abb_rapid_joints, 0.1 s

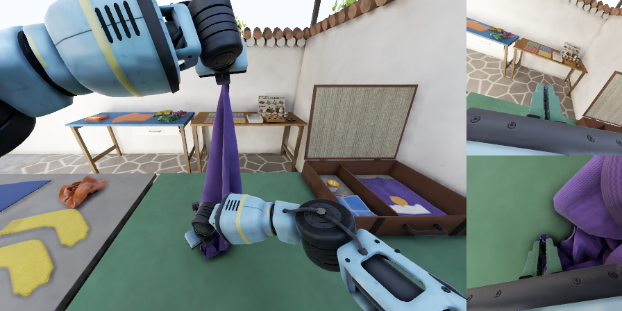R joints 101 -8 -111 59 81 -50 -149, 546 130 818, 24 24 -94, 69 -72 -1, 8. L joints 142 12 -91 76 50 -72 -103, 667 27 1392, 96 0 -26, 3 -99 10, 5. Torso joints 456. Base. Head 0 29. Camera 174 0 1399, 88 0 -48, 0 -100 0
T_ROB_R: MoveAbsJ [100.8,-8.3,-111.3,59.3,81.1,-50.0,-149.2], vmax, fine, tool0;
T_ROB_R: g_MoveTo 8.4;
T_ROB_L: MoveAbsJ [142.4,11.9,-91.1,76.3,50.2,-72.2,-102.6], vmax, fine, tool0;
T_ROB_L: g_MoveTo 4.7;
Set_torso [455.7];
Set_base [0.0,0.0,0.0];
Set_head [0.0,28.5];

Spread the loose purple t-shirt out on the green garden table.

T_ROB_R: MoveAbsJ [101.7,-7.1,-110.9,62.1,81.0,-50.7,-148.0], vmax, fine, tool0;
T_ROB_L: MoveAbsJ [142.5,11.9,-91.1,76.3,50.2,-72.2,-102.7], vmax, fine, tool0;
T_ROB_L: g_MoveTo 3.0;
Set_base [0.0,-0.1,0.0];
